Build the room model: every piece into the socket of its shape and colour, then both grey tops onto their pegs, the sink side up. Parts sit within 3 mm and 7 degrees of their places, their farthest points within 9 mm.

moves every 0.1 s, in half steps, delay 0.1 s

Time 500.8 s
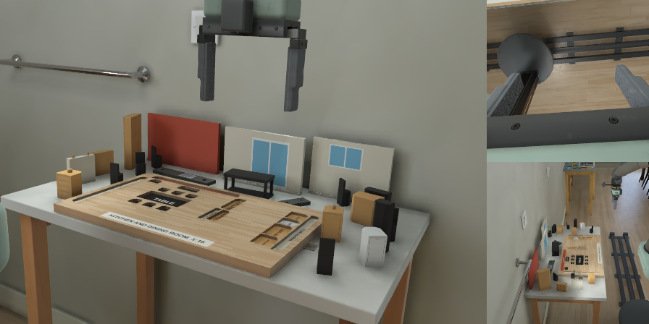C515 R505520399500600500587500451110e423423395

hold
B500495500
B500483500
B500468500
B500455501
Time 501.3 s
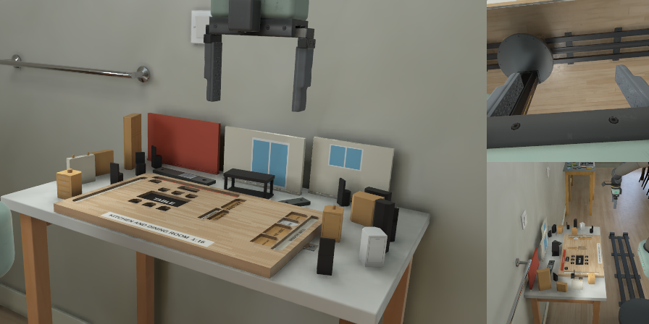C515 R509520397500600500587500451110e426423393

B500447501
B500447500
B500453500
B500464501
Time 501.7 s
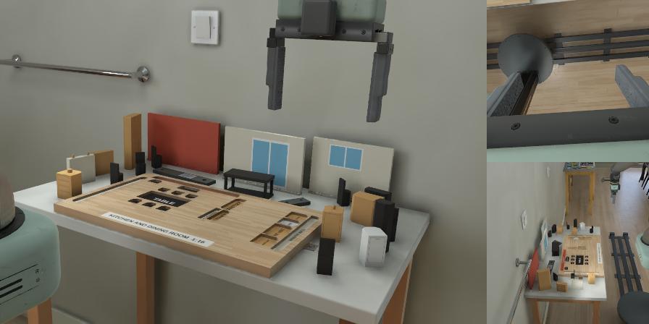C515 R529520386500600500587500451110e444423383

B500478501
hold
hold
hold
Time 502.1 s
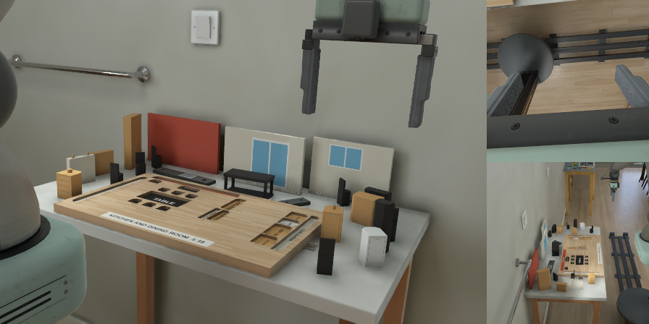C515 R536520382500600500587500451110e454423377

hold
hold
hold
R515506529500494500479
R530514560500488500460
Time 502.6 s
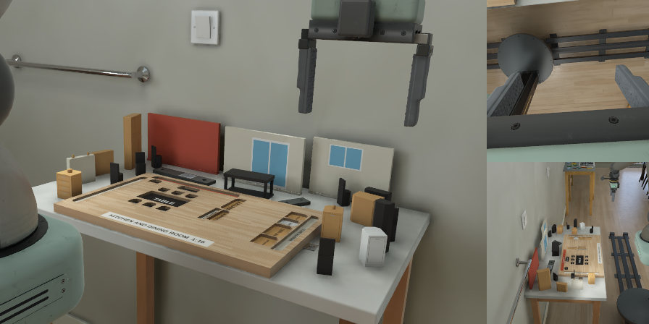C515 R535520382500600500587500451110e454423378

R544526587500478500460
R550536601500470500473
R553542608500464500500
R555546607500460500500
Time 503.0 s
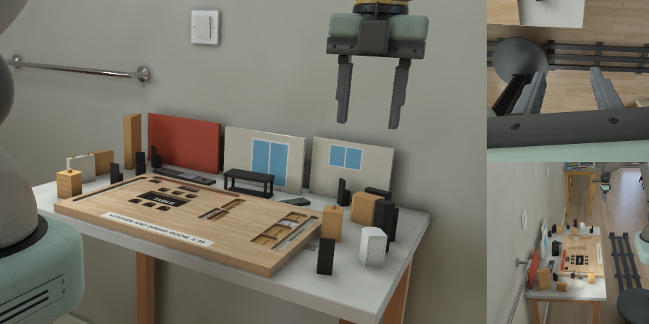C515 R544525400500600500594500466048e464427386

R550558601502460499500
R545572592502460499500
R538588577502464499500
R532604562500470500500
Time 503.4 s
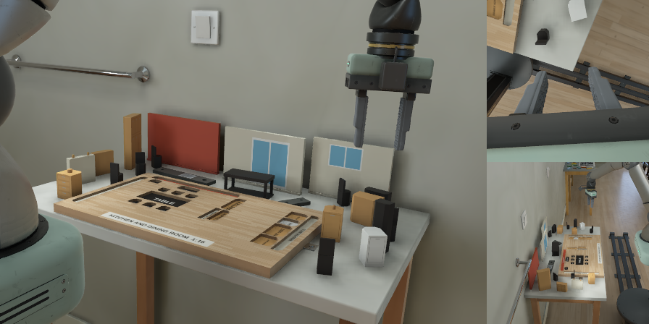C515 R555538422500600500600500495048e479438397

R525616544500482500500
R517616527500492497500
R507596512
R501568504502500499500
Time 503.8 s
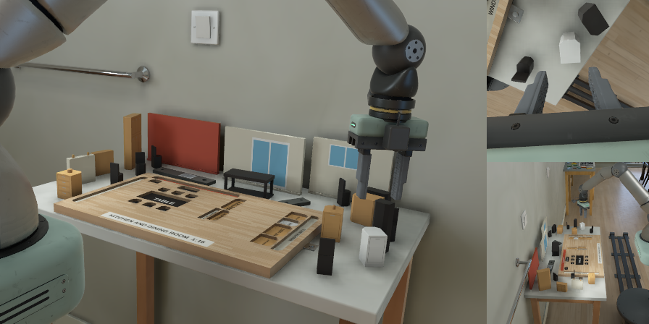C515 R561563433499600499599501511048e492452406

R500534500
R502510499
hold
hold
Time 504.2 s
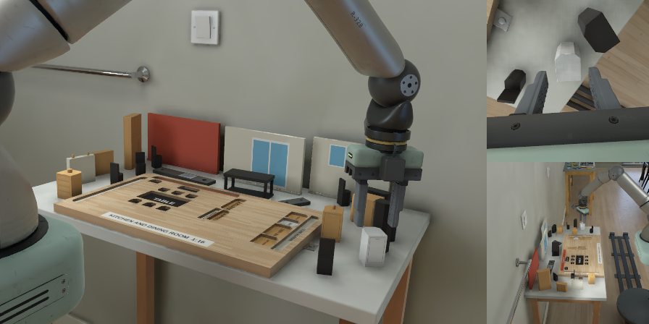C515 R561572434500600500599500511048e496457407

R500516500
R501534502500502500500
R501540502
R498532501
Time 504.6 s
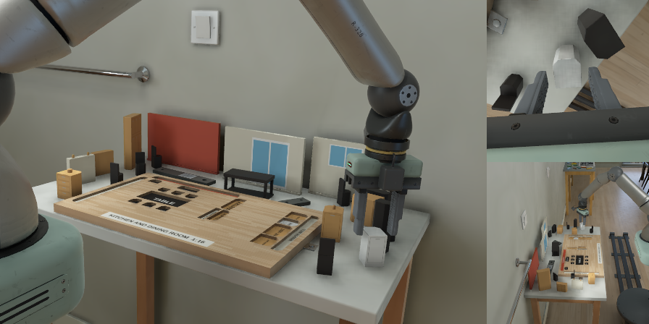C515 R561577434500600500600500510048e497459408

R500518500
R500506500
hold
R500498500500500500472
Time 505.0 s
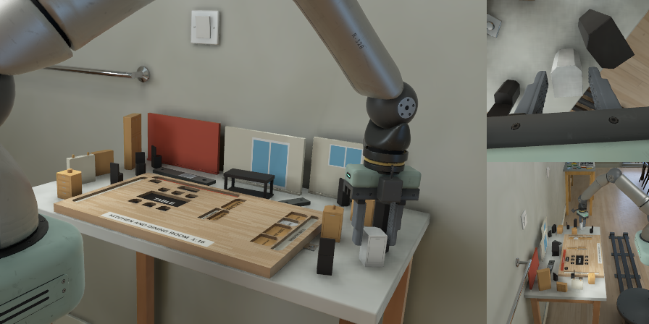C515 R561580434500600500600500510048e499462409

hold
R500500500
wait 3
R500470500500512500500
R498436501500528500500
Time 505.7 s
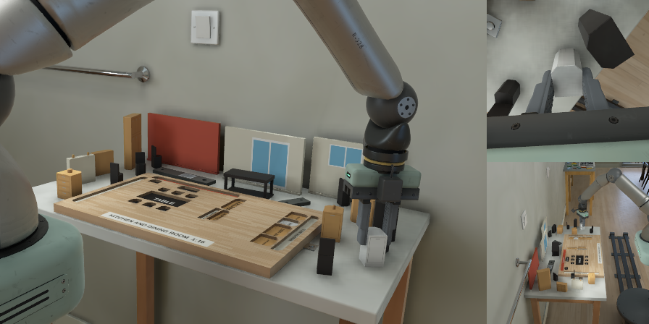C515 R561580434500600500600500510031e499462409

R494410505500552500500
R489400512500576500500
R473412527500584500500e438460529
R458436541498586501500e438470537
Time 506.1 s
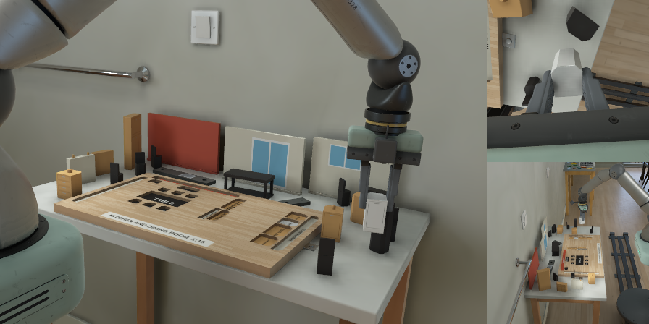C515 R560562435500600501596500471031e490452409

R449468551498588501500
R444490552500588500500
R441506555500586500500
R441514558500586500500
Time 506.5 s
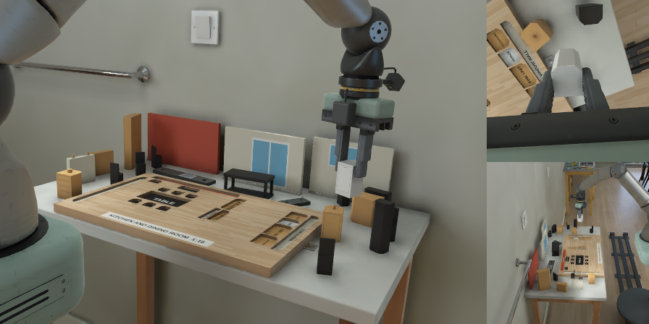C515 R549554445500600500557500418031e477447418

R439524559500586500500
R439534559500586500500
R444554555500586500500
R452570549500580500500
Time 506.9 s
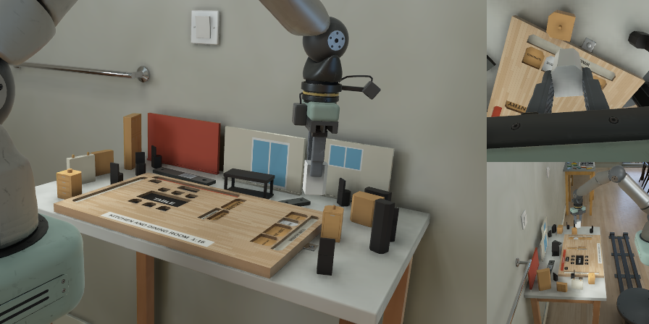C515 R536559458500600500495500400031e467449428

R467572532500556500500
R486558514500530500500
R497530503500512500500
R498508501500504500500
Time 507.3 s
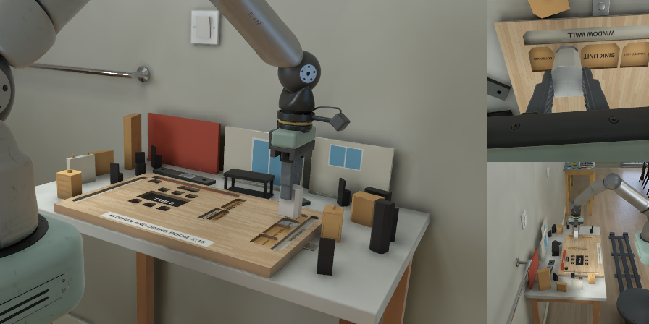C515 R528573466500600500453500412031e463458438

hold
R500500500
hold
R500504500
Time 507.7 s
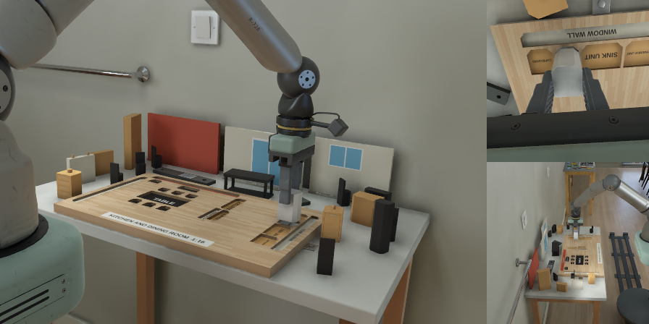C515 R528574466500600500451500413031e464458439

R500508500
R500514500
R502516499
R502512499
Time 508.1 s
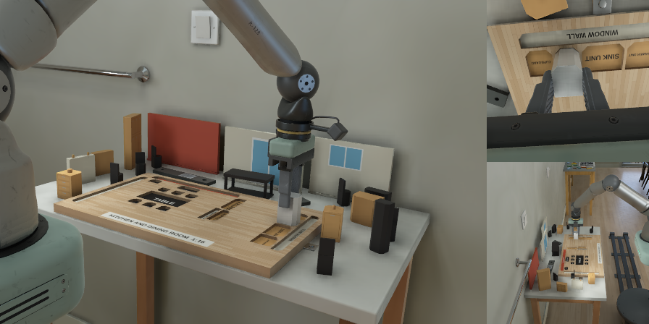C515 R528577466500600500451500413031e464459439

R500504500
hold
hold
R500500500
hold
hold
hold
R500500500500500500510
R500500500500500500509
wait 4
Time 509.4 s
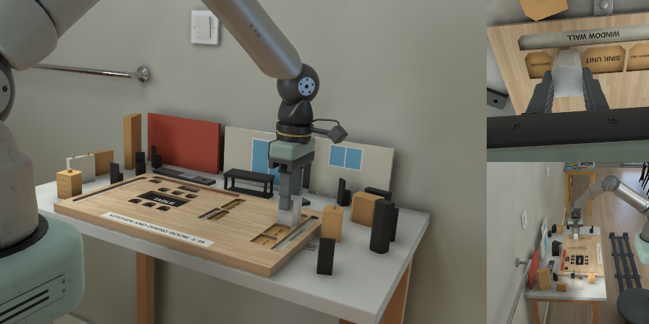C515 R528577466500600500451500413031e465460439

hold
hold
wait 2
R500472500
R504440502501502502500
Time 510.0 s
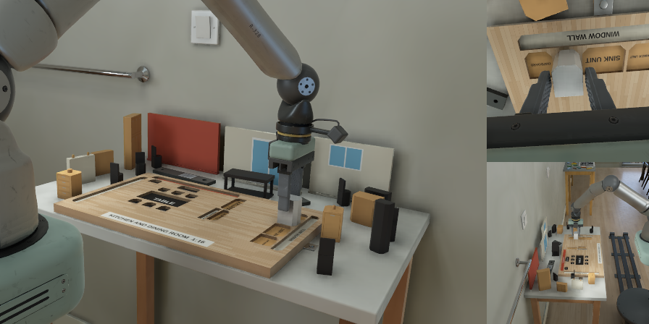C515 R528577466500600500451500413040e465460439

R527420512500504500500
R556418522500506500500
R583440531500510500500
R603468536500512500503
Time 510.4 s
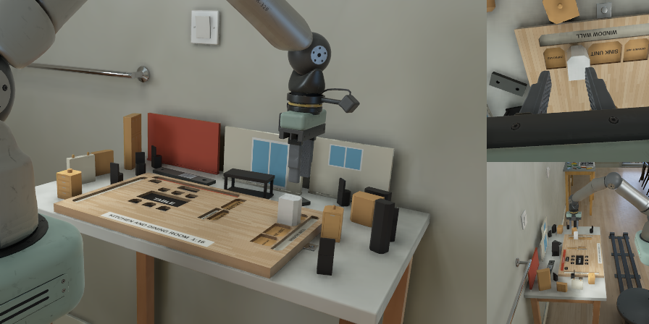C515 R534562468500600500449500414040e464456436

R611494539500514500500
R611512539500514500500
R601540537500512500500
R585564532502510499500
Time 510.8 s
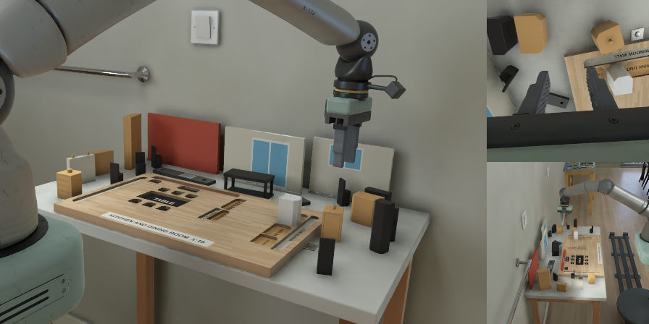C515 R558558476500600500440499420043e481473438

R552566520
R522556508502502499503
R505532503
hold
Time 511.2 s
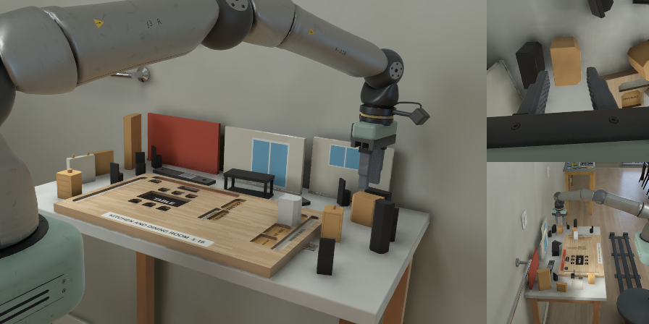C515 R570571481500600500437499423046e494493437

hold
hold
hold
R500518500
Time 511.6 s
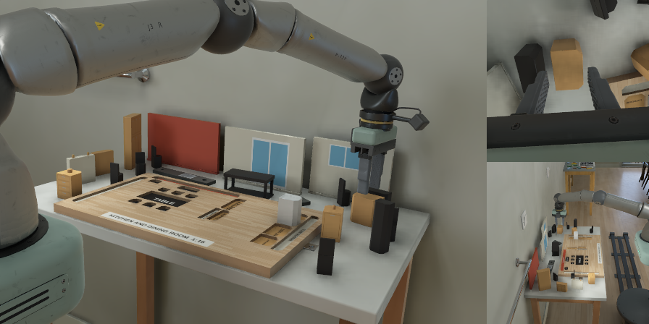C515 R570572481500600500437500423046e494494437

R502534499
R502538499
R500532500500502500500
R498520501
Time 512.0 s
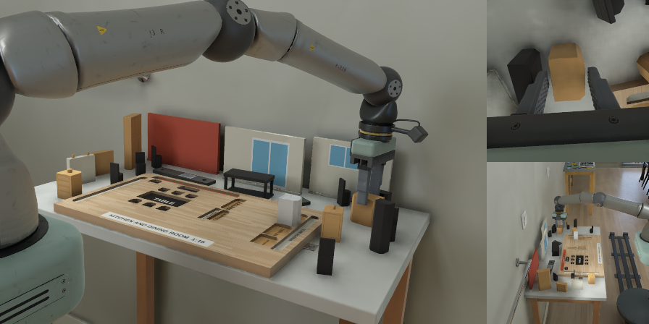C515 R570578481500600500436500423046e494497437

hold
hold
R500498500500500500480
hold
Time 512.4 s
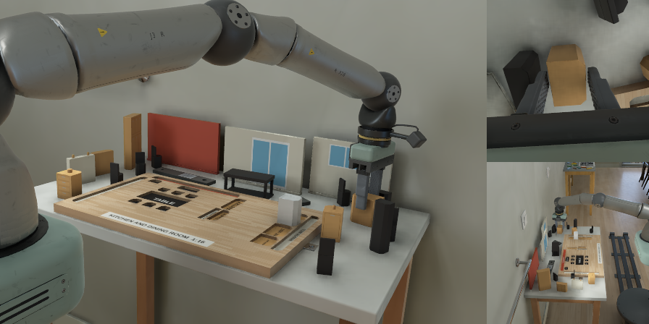C515 R570580481500600500436500423046e495498438

hold
hold
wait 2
R499472498
R493440495
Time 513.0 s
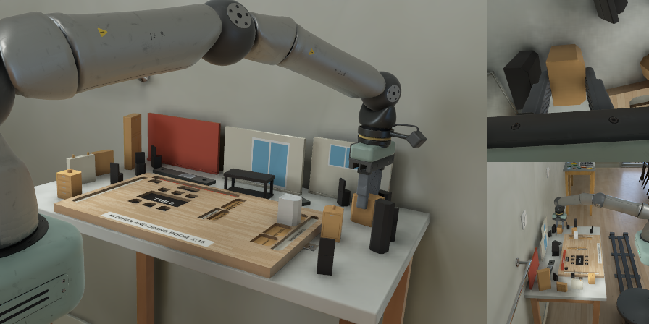C515 R570580481500600500436500423037e495498438

R478412489
R464402480500496500500e451404503
R445410470500478500500e436392500
R430432461498458501500
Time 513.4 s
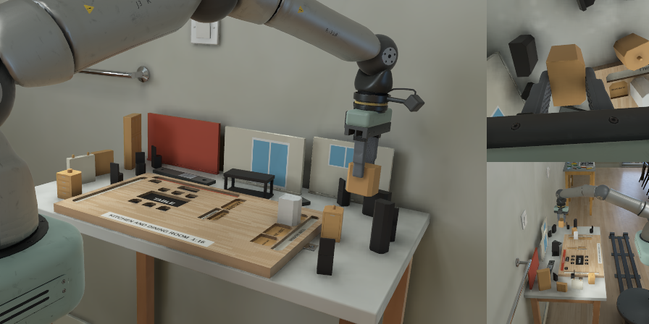C515 R564561478501600501439501421037e488482438

R430458461498438501500
R437478463498422501500
R444488468498416501500
R446492471500416500500
